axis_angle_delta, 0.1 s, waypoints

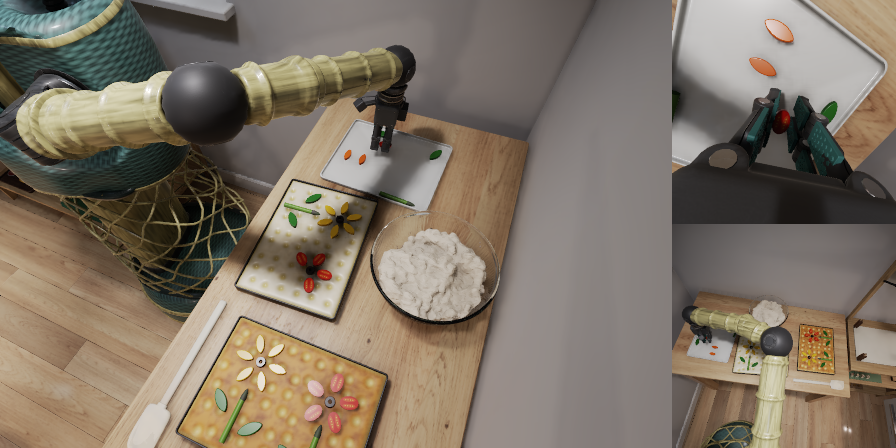R 758 81 47, -8 0 -100, 0 100 0, 21. Camera 836 -698 802, -15 54 -83, 98 22 -4

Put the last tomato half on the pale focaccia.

position: -1.8 -5.8 2.7; rotation: -0.50 0.86 -0.11 0.3; gripper: 2.0
